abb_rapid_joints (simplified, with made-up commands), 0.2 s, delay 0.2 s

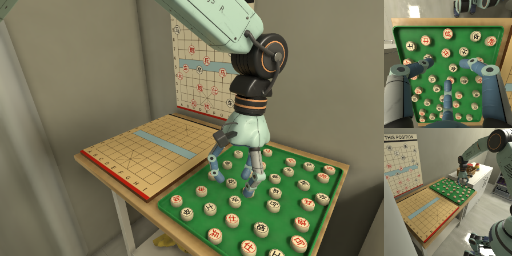R joints 33 30 89 3 61 -84, 398 -282 111, -17 4 -99, 63 77 -8, 56, tips 0 -40 146, 30 17 146, -30 17 146. Torso joints 189. Base. Camera 36 -404 413, 76 49 -43, 52 -85 -4
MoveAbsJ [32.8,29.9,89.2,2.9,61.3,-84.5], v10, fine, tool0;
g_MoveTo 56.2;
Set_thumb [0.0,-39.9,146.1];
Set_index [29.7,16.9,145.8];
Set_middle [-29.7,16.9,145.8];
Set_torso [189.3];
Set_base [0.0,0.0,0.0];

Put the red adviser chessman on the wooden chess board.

MoveAbsJ [34.5,28.1,98.7,6.8,48.2,-89.1], v200, fine, tool0;
g_MoveTo 51.5;
Set_thumb [0.0,-37.1,146.9];
Set_index [27.1,16.0,145.8];
Set_middle [-27.1,16.0,145.8];
